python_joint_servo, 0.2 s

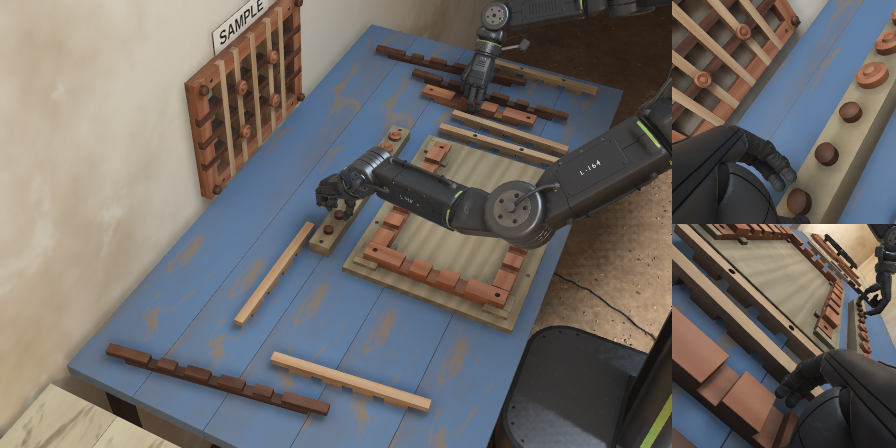R joints 43 43 -59 60 103 -66 -92, 506 -270 23, 0 0 -100, 1 100 0, 46, tips 13 10 105, 20 69 106, 5 68 106, -8 34 55, -18 33 50. L joints 41 30 -45 60 53 -44 -8, 635 236 45, 0 0 -100, -92 38 0, 28, tips 12 -19 104, 20 -59 105, 5 -60 105, -8 -34 55, -18 -33 50. Torso joints 841. Base. Camera 173 1231 1102, 30 -64 -71, -90 -44 1
right.servo_j([0.748, 0.743, -1.032, 1.041, 1.790, -1.159, -1.609])
right.gripper.move(0.046)
right.move_thumb(0.013, 0.010, 0.105)
right.move_index(0.020, 0.069, 0.106)
right.move_middle(0.005, 0.068, 0.106)
right.move_ring(-0.008, 0.034, 0.055)
right.move_little(-0.018, 0.033, 0.050)
left.servo_j([0.720, 0.525, -0.794, 1.050, 0.921, -0.766, -0.142])
left.gripper.move(0.028)
left.move_thumb(0.012, -0.019, 0.104)
left.move_index(0.020, -0.059, 0.105)
left.move_middle(0.005, -0.060, 0.105)
left.move_ring(-0.008, -0.034, 0.055)
left.move_little(-0.018, -0.033, 0.050)
torso.move(0.841)
base.move(0.000, 0.000, 0.000)

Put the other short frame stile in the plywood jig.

right.servo_j([0.778, 0.799, -1.061, 1.131, 1.813, -1.161, -1.549])
right.move_thumb(0.013, 0.011, 0.105)
left.servo_j([0.725, 0.548, -0.792, 1.103, 0.914, -0.799, -0.110])
left.move_thumb(0.013, -0.019, 0.105)
left.move_index(0.020, -0.059, 0.106)
left.move_ring(-0.008, -0.033, 0.055)
left.move_little(-0.017, -0.033, 0.050)
